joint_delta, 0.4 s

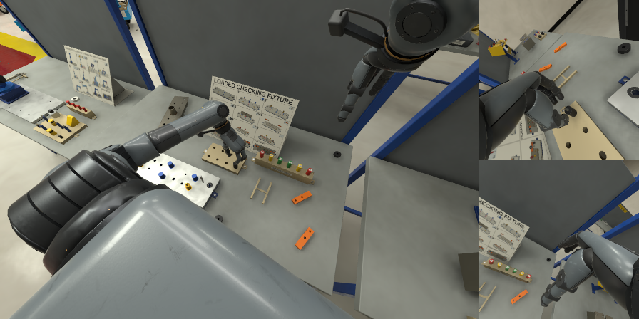R joints 92 50 -57 104 -110 95 -110, 506 11 487, 0 0 -100, 100 0 0, 96, tips 17 -13 122, 29 106 123, 6 107 125, -18 107 121. L joints 5 51 -14 102 86 -80 -75, 450 297 101, 0 1 -100, 2 100 1, 32, tips 16 -23 123, 26 -71 125, 6 -71 124, -13 -40 66. Torso joints 836. Base. Camera 110 38 727, 46 31 -83, 56 -83 0

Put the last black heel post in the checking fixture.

R499501500500500499499500 L505490489490490509497500t500501500i500500500r500500500 B500500500
